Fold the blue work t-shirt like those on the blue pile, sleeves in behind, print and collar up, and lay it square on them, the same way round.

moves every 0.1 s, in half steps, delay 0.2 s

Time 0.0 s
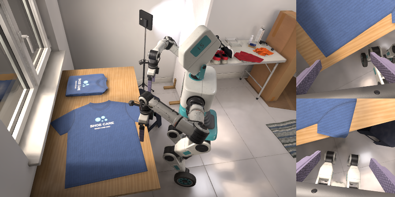C543 R517736539500600500522500598128e546681607 L505738435500600500522500598128e566684393

hold
R501488507 L499488502500498500500
R502470517501504503500 L496470507501496503500
R504454527502506505500 L496452512500494504500
R505446534502506505500 L495442513499492506500
R505438539502508505500 L493436514499490506500
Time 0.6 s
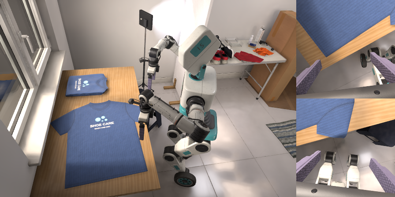C543 R517730542498600501524500597128e548678609 L504732437498600500519500598128e567680395

R505432543502508505500e542456515 L492430516502488505500
R505426546503508506500e553446514 L492424516502488505500
R507422547503508506500e558444510 L492420516501488507500
R506420548503510506500e563446506 L491418518500488509500
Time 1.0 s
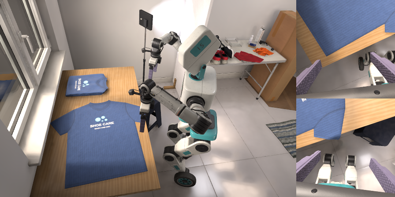C543 R518713553493600503530499595128e557670613 L503714440493600500510501600128e568671401

R505418550503510506500e568444500 L491416518500488509500
R506418548503510506500e560454498 L491416518501488507500
R506420548503508508500e544470498 L491418518501488507500
R506424548503508508500e530482498 L491422518501488507500
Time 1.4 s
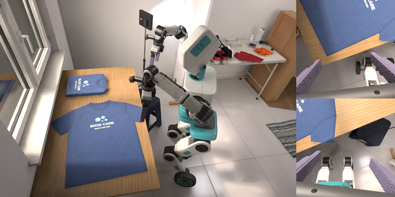C543 R520697562489599505537499593128e570658613 L501698444488599499501501600128e569661410

R505426546503508506500e526482493 L492424516499490506500
R505430543503508506500e533472484 L493428514499490506500e485478533
R505438539503508506500e547464475 L493434512501490507500e482484529
R505444534503508504500e549464467 L493444510502492505500e485486528
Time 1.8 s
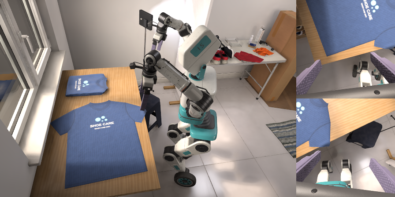C543 R521681572484598507542500591128e577654612 L499681447483599498493501600128e567654419

R503452529503506504500e541470465 L494452511500492504500e488486527
R500468521503504504500e529480475 L495470506500494504500
L498488504
hold
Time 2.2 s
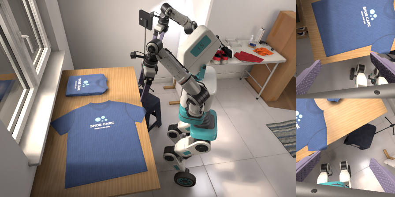C543 R522671578482598509546500589128e586647605 L498671450479598498487500599128e565651424

R498500499500500500500
R500500500
hold
B500500503
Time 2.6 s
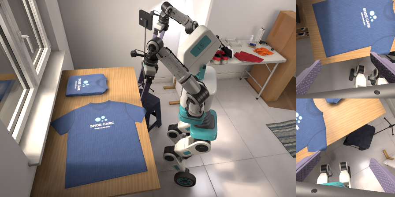C543 R522670579482598510546500589128e586647605 L498671450479598498487500599128e565651425

B501500509
B502500519
B503500528
R499500497 L499500497 B504500537
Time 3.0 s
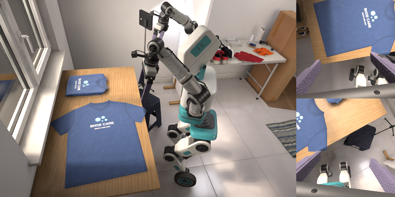C543 R520670576481598509544500590128e584647605 L500671447479598497484500599128e567651423

B505500546
L501500498 B506500554
B506501560
R498500499 L501500498 B506501566
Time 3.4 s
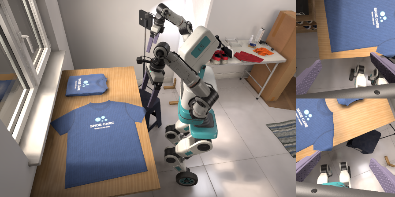C543 R511670564480598507531500595128e570647601 L508671433480598494471500596128e578651419

B507500571
L501500498 B508500575
R500500500 B508501578
B508501580
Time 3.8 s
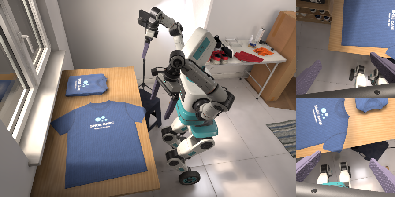C543 R500670543479598502511500599128e550647591 L526671414481598490452499587128e597651415

B508501581
B508500580
B508500578
B508500575
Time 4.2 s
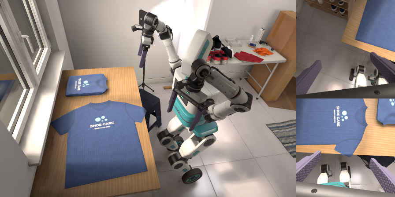C543 R494670516479598497486500599128e530647575 L550671397484598486432499573128e619651416

B508501572
B507501567
B506500561
B505500554
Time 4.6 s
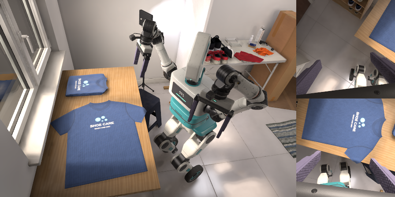C543 R493670491481598493465500594128e516647557 L575671388488598483417499556128e638651422

B505500547
R499500502 B504500539
L498500499 B503500530
B502500521
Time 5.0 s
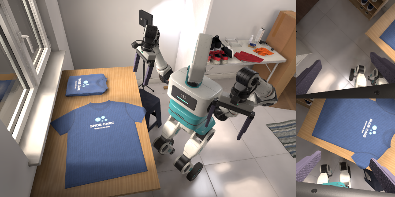C543 R496670475482598490451500587128e509647544 L592671385490598481410499543128e649651428

L499500502 B502500511
R499500502 L497500501 B502500501
B507500489
B516500475
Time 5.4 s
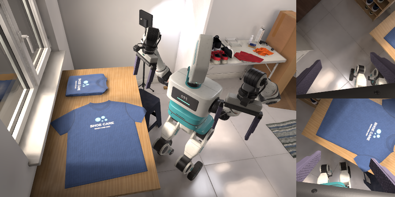C543 R497670471482598489448500585128e507647540 L596671385491598481408499540128e652651429

L496502498 B525499461
R495504497 L493504496 B533499450
B539498440
R497500501 B543497433
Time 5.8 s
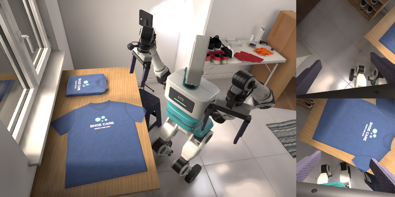C543 R484670476481598491459500591128e504647543 L570671377489598482414499552128e635651416

L497500501 B546497428
B548497426
B547497427
B544497431
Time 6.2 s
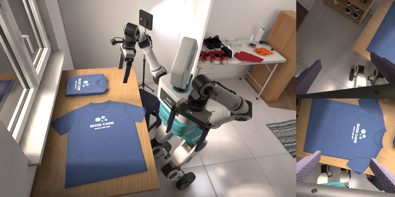C543 R465670486480598495478500597128e497647548 L531671372486598485426500567128e598651397

B540497437
B535498445
B528499456
L503498499 B520499469
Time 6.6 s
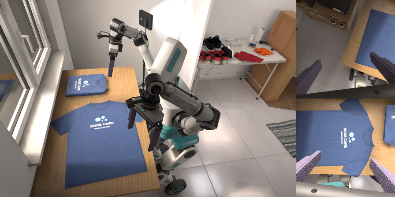C543 R448671500479598499497500600128e492647555 L491671376483598488440500580128e561651387

L505498498 B512500482
hold
R504500497 L505500498
hold
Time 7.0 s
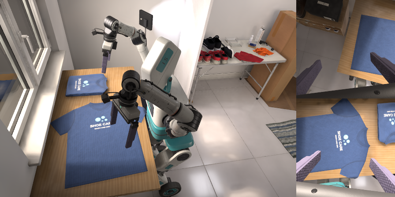C543 R443671505479598501503500600128e490647557 L478671378483598489445500584128e549651385

R500500500
hold
L498500499
hold
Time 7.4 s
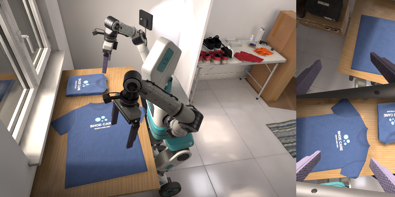C543 R444671504479598501503500600128e490647557 L479671378482598489445500584128e550651384

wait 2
L501500498
L503500495501500503500
L508498489503500504500
L512498481503498506500
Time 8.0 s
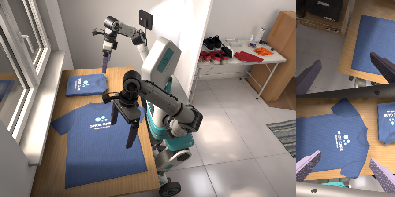C543 R444671504479598501503500600128e490647557 L479671378482598489445499584128e550651384

L515498476504498509500
L519498472504498509500
L523500465505500512500
L526502459506500514500e541526474
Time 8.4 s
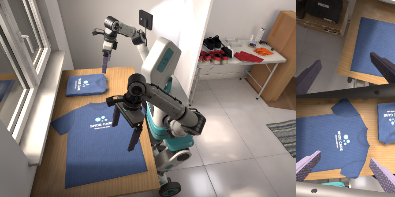C543 R444671504479598501503500600128e490647557 L481670373477597491445494583128e555654380

L528504456510500516500e545530474
L528508456509500518500
L527514453510500519500
L523518451511502522500
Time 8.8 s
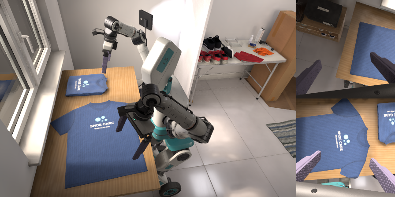C543 R444671504479598501503500600128e490647557 L487671364466594497446483582128e564662374

L521522452511504522500e540562462
L516528456511506522500e536566465
L508530463512510524500e528576460
L496534469511512526500e517584459
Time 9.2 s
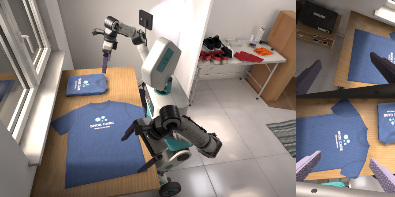C543 R444671504479598501503500600128e490647557 L492675354451587506452467581128e573675365

L485536476510514528500e505588460
L475534487510516528500e493588462
L462530498507520529500e478590464
L449524512507524531500e461588466
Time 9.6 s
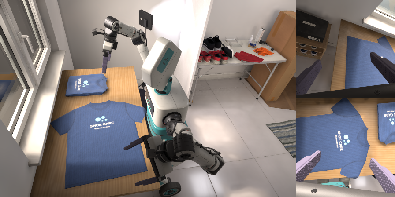C543 R444671504479598501503500600128e490648556 L490683348435574519469452582128e574695356

L439518527505526530500
L428512539502528530500e435578477
Re501498503 L417508551499532529500e419568482
L404516563494536524500e400558488
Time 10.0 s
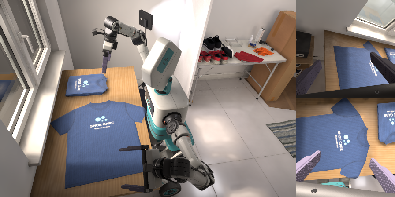C543 R444671504479598501503500600128e490647557 L479687352425556535496444583128e563714349

L390532576488542519500e392542495
L391552569484540510500e403526503
L406568559481536501500e421514508
L418580554479532498500e432504509
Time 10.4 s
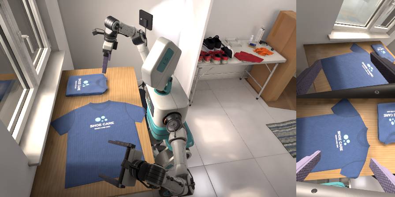C543 R444671504479598501503500600128e490647557 L457693366430547553529450582128e542723348

L426588551476532494500e440496511
L434590549474532493500e441492514
L443588549472532492500e444488516
L452588549470530493500e446488517
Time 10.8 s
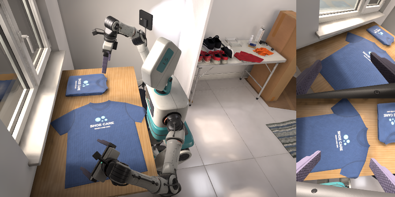C543 R444670504479598501503500600128e490647557 L439711378446559561549463579128e527722351

L459584544470530493500e450486519
L466580539470532493500e449480520
L472574533467532494500e453476521
Re501500498 L477568526467530494500e457474522
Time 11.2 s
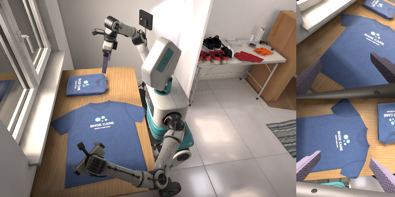C543 R444670504479598501503500600128e490647557 L429729389464574557566477572128e515719356

L481562519469530495500e463476523
L485556510469528495500e463474523
L489550503469526495500e466470523
L491544495471526494500e469474524
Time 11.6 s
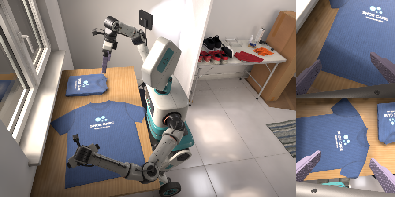C543 R444671504479598501503500600128e490647556 L424744394480588543581490558128e506713361

L494538490473524495500e473474522
L494530486473520495500e478476520
L496522482475518496500e479476518
L499520481476518494500e484480518
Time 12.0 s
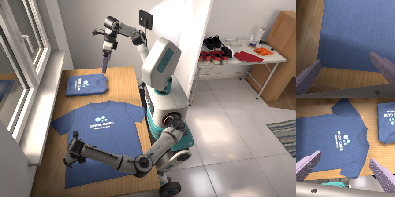C543 R444670504479598501503500600128e490647557 L422753393491596526590497543128e500708366

L499514481478516495500e486478518
L499510481482512495500e487480516
L498506483486510497500e492486511
L499504484488510498500e493486510
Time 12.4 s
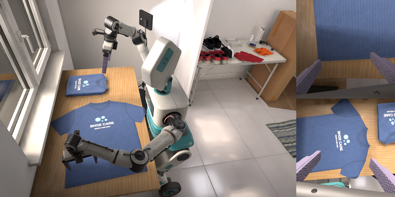C543 R444671504479598501503500600128e490647557 L422757389497599510595500531128e496703370

L499504488490508497500e493488510
L498500490492504498500
L499500493
L501500498498502499500
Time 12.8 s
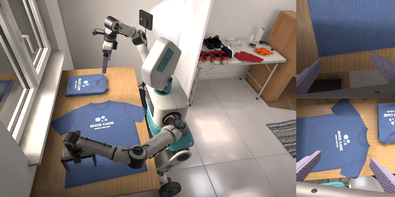C543 R444670504479598501503500600128e490647557 L422758385500600502597500525128e495701372

hold
L500500500500500500500
hold
hold
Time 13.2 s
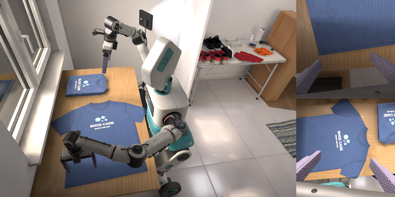C543 R444671504479598501503500600128e490647557 L422758385500600500597500524128e495701372

R494514503500504500500 L499504502
R483532507498510499494 L497510501500500500494
R474544511499514497500 L497512501
R472550515499516497491 L498514499500500500491
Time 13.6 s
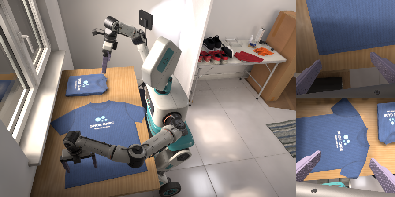C543 R442674505479598501507500600128e490648559 L422759385500600500597500524128e495701372

R470554514496516498500 L498514499
R470558514496518498495 L498516499500500500486
R467564516499520497500e485514519 L497518501
R464566517499520497495e486514518 L498518499500500500495
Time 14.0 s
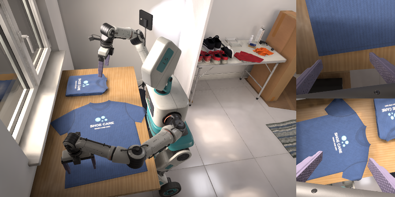C543 R437684508481598502517502598114e486651564 L421762385500600500597500524114e495703372

R462570516497522496500 L496518498
R458574519497524496495e466532523 L496520500500500500495
R458576519496524498500e463536523 L496522500
R458578519496524498495e469532520 L496522498500500500495
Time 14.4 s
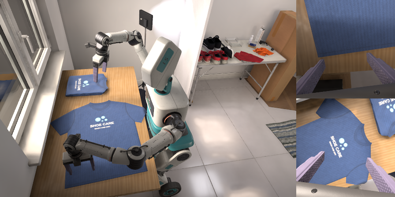C543 R429699511484599503533502594104e480656568 L420766385500600500597500524104e494705372

R458580521497524496500e473526513 L498522499
R456582520497524496495e469530511 L498522499500500500495
R455584521497526496500e467536512 L496524500
R455584521497526496495e460548515 L496524500500500500495
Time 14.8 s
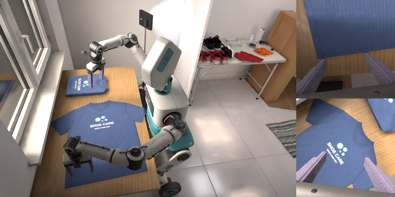C543 R419716516487599504550503586094e474663571 L420771384500600500597500524094e494707372

R453584521496526498500e461550514 L496522498
R453584521496526498494e464546508 L498522499500500500494
R456584520497526496500e467544503 L497522501
R456584520497526496495e466554505 L496522500500500500495
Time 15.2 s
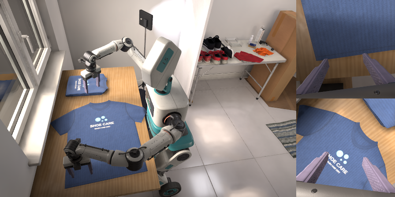C543 R409735521491599504567503574083e465673573 L419776384500600500597500524083e493709372

R456582520496526498500e469554504 L496522498
R456580520496526498496 L496522498500498500496
R457576518498524499500 L496522500
R459576517498522499495 L496522500499500502496
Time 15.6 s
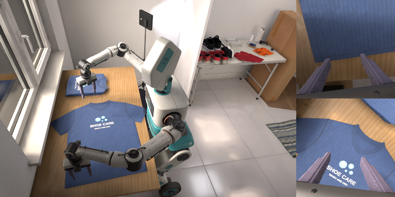C543 R399754525494600503580503560074e458684573 L418781384500600500597500524074e492711373

R461574518496522498500 L498520499
R461570518496522498497e477546488 L498518499500500500496
R465564515498520499500e477550488 L497518501
R466562514499518497496e479546480 L497516501500500500496
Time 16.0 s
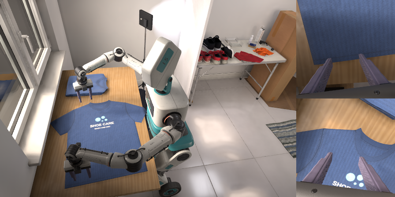C543 R391770529497600502589502545066e453693570 L418785384500600500597500524066e492714373

R468558513498518499500 L498514499
R471552512498516499500 L498514499
R474546511498514499500 L498514499
R477542510498514499500 L497512501
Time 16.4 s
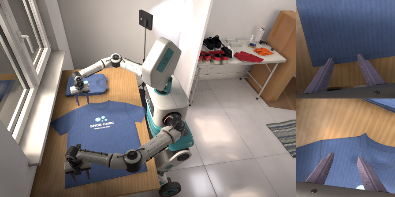C543 R383783532499600501595500531062e448703566 L417789384500600500597500524062e491715373

R486526506
R495508502500502500497 L500502500500500500497
R500500500501500503497 L501500498500500500497
R500500500
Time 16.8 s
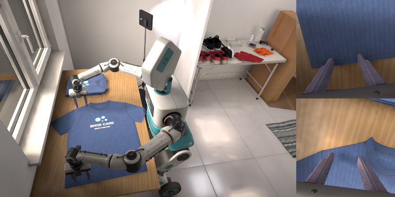C543 R380791534501600500597499524062e447707563 L417791384500600500597500524062e491716374

R499500502500500500500
hold
R501500498
hold
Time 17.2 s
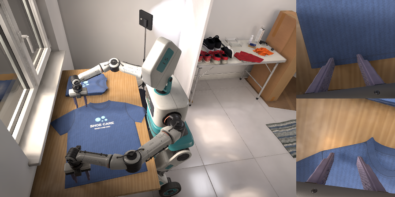C543 R379791534500600500597500524059e447707563 L417791384500600500597500524059e491716374

hold
hold
R500504500 L500504500
R499510502 L500510500
R499516502 L500516500
